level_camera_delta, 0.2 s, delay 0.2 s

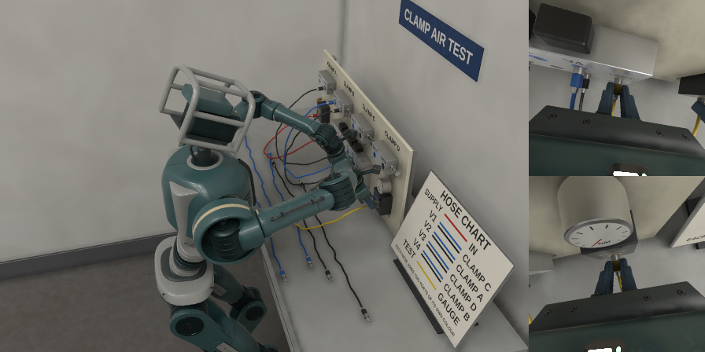R 322 1132 1426, 51 85 12, 23 0 -97, 13. L 282 1120 1601, 51 85 12, 22 0 -98, 13. Base. Camera 1228, -2 58 82, 100 4 0

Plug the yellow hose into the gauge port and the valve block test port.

R498500499500500500515 L498501499499500501515 B499500500
